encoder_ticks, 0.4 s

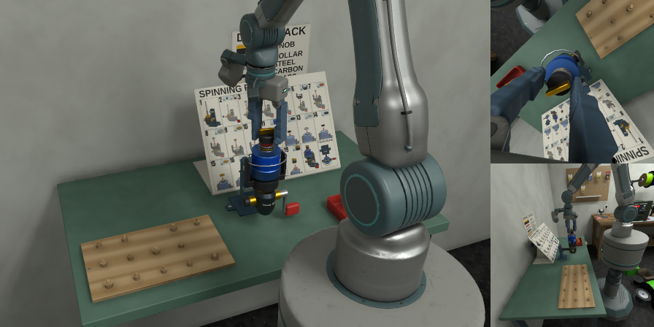R joints -25 16 120 -1 44 58, 430 187 269, 1 0 -100, 54 84 0, 46. Torso joints 253. Base. Camera -631 266 836, 85 -4 -52, -3 -100 2
1761,2226,3415,2042,2545,2712,46,253,0,0,2048

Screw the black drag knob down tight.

1748,2203,3448,2047,2532,2107,46,253,0,0,2048
